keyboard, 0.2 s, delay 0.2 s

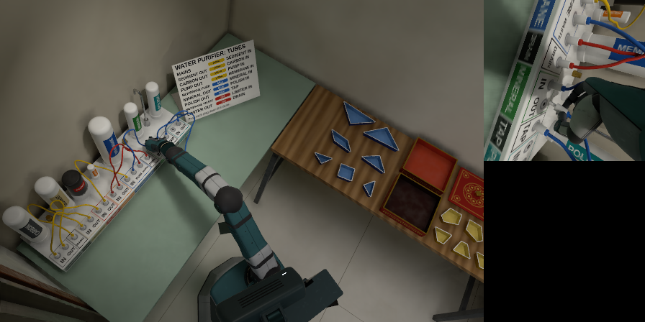R -215 1491 852, 6 56 83, -99 15 -3, 2, tips 18 34 107, 18 57 109, 6 45 63. Base. Camera 1580, 10 89 45, 99 -11 0

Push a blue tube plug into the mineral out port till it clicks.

> d3 f3 w5 k4 e4 j3 x2
